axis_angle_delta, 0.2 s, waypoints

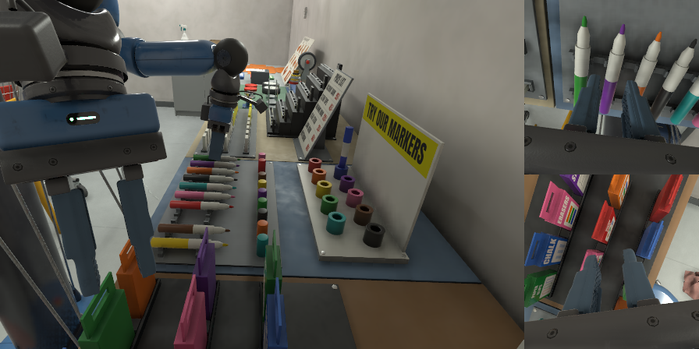R 352 -379 175, 22 -38 -90, -86 -50 0, 27. L 353 124 52, -16 0 -99, 0 -100 0, 27. Base. Camera 453 -544 346, 2 88 -47, 100 0 5

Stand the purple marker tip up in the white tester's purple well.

right position: 0.0 0.0 0.0
left position: -0.5 0.0 -0.2; rotation: 0.11 0.98 -0.15 0.9
base: 0.0 0.0 0.0
